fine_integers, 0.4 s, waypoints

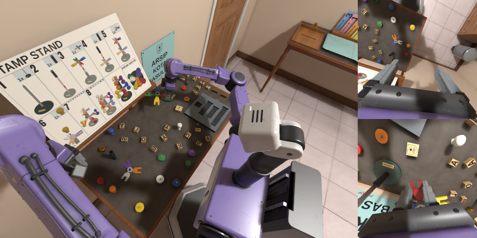R 516 -381 901, 11 5 -99, -43 90 0, 29. L 492 252 1197, 0 0 -100, 0 100 0, 94. Base. Camera 209 272 1673, 18 -55 -81, -91 -41 8
51601,-38142,90107,-6695,29458,391,2913,49205,25152,119663,3,-31414,-10,9400,0,0,0

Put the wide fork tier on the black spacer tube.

52109,-45739,99950,-10739,29506,-114,38,49209,25179,119658,0,-31414,-5,9400,0,0,-1
